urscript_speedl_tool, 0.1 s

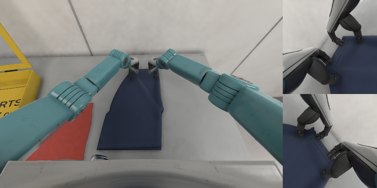R 71 581 515, 1 100 1, -32 0 95, 48, tips 15 15 125, 21 78 126, 4 79 125. L -45 581 516, 0 100 0, -36 0 -93, 48, tips 15 -15 124, 21 -79 125, 4 -79 125. Base. Head 0 58. Camera 603, 0 85 53, 100 0 0

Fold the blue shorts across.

speedl(in_tool([0.001, -0.001, 0.014, 0.00, 0.00, 0.00]), a=5) # right
rq_move(127) # right
set_thumb([0.000, 0.000, 0.000]) # right
set_index([0.000, 0.000, 0.000]) # right
set_middle([0.000, 0.000, 0.000]) # right
speedl(in_tool([0.000, 0.000, 0.013, 0.00, 0.00, 0.00]), a=5) # left
rq_move(127) # left
set_thumb([0.000, 0.000, 0.000]) # left
set_index([0.000, 0.000, 0.000]) # left
set_middle([0.000, 0.000, 0.000]) # left
set_base([0.000, 0.000, 0.00])
set_head([0.00, 0.00])
